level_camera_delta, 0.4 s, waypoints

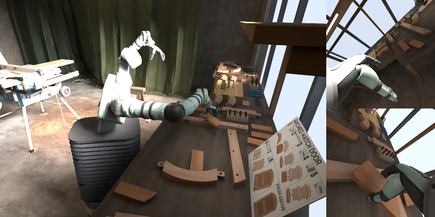R 305 559 1046, 1 100 0, 88 -1 48, 53, tips 13 6 105, 17 72 105, 3 72 105. L -44 294 1569, 0 100 0, -99 0 12, 81, tips 13 10 103, 18 -89 104, 3 -90 105. Base. Camera 641, 1 43 90, 100 -1 0

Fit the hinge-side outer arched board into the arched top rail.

R480501374500542500485t500531494i500480497m500488498 L500500500 B500500500
